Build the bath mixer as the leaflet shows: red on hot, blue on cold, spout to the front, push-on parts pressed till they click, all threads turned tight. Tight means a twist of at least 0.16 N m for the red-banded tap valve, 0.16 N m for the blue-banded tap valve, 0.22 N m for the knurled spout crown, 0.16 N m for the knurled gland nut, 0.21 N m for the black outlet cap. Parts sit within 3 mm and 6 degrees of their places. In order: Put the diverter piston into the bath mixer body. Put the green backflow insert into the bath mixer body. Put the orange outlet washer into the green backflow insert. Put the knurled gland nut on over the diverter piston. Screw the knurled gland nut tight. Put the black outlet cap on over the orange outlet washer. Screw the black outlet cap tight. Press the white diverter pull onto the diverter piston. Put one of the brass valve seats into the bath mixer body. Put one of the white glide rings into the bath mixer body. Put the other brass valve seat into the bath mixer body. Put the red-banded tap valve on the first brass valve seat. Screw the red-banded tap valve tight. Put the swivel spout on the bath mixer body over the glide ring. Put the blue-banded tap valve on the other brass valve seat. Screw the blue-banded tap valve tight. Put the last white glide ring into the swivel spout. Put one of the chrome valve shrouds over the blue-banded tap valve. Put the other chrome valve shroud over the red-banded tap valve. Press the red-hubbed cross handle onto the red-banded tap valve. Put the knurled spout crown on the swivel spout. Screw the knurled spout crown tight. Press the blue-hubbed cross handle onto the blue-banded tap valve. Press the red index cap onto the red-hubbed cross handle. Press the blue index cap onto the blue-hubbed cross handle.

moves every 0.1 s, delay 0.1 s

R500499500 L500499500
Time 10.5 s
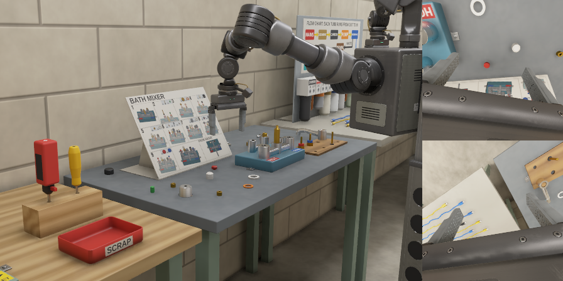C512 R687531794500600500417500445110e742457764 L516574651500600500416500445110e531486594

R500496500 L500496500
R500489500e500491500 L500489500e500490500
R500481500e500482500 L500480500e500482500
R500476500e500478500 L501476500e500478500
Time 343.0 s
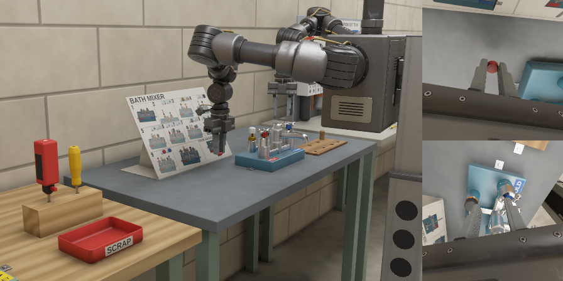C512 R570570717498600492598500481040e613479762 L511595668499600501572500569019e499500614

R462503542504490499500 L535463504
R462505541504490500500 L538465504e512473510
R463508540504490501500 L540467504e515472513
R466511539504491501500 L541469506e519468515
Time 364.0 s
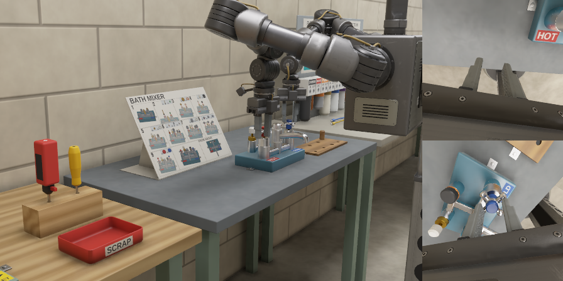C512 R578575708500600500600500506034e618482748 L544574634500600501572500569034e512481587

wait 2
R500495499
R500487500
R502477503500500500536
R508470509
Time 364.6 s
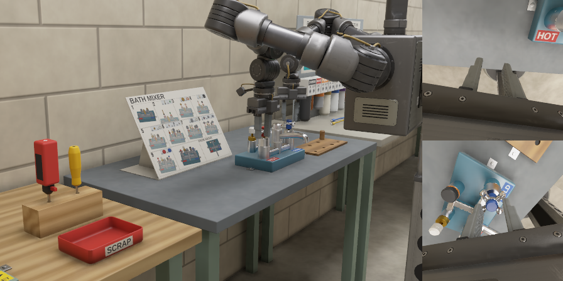C512 R578572708500600500600500506034e620479748 L544574634500600501572500569034e512481587

R514467516e529471503
R520469522e536470505
R524472526e541479510
R525478527
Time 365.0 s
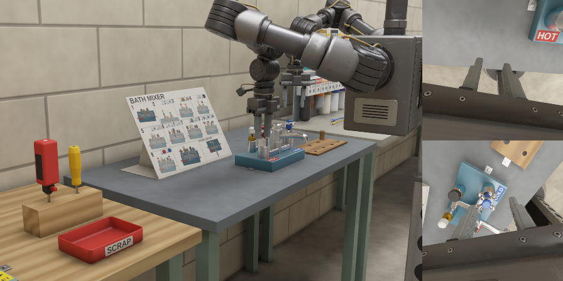C512 R584560714500600500600500506063e630470750 L544574634500600501572500569034e512481587

R523484526
R517492520e526492505
R511498512e516491500
R504499505e506495499
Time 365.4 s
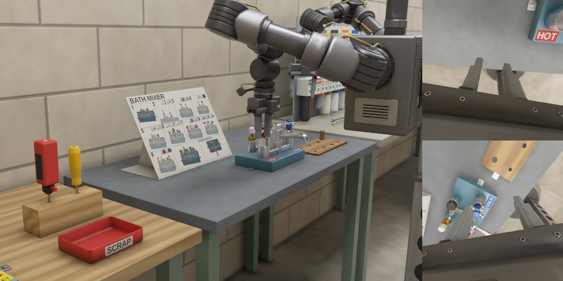C512 R594553725500600499600500506070e647465754 L544574634500600501572500569034e512481587

hold
hold
hold
hold
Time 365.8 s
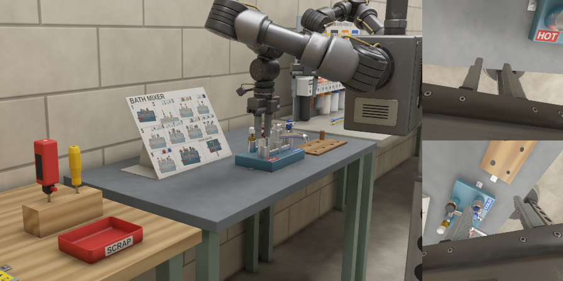C512 R595553726500600500600500506070e647465754 L544574634500600501572500569034e512481587

hold
hold
hold
hold
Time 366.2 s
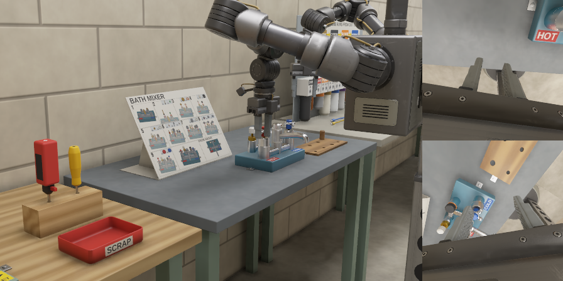C512 R595553726500600500600500506070e647465754 L544574634500600501572500569034e512481587

hold
R501499500
hold
hold
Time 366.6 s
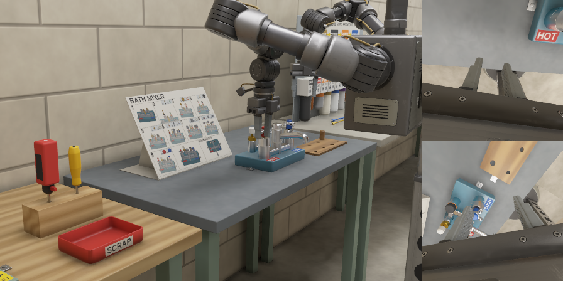C512 R595553726500600500600500506070e647465754 L544574634500600501572500569034e512481587

done
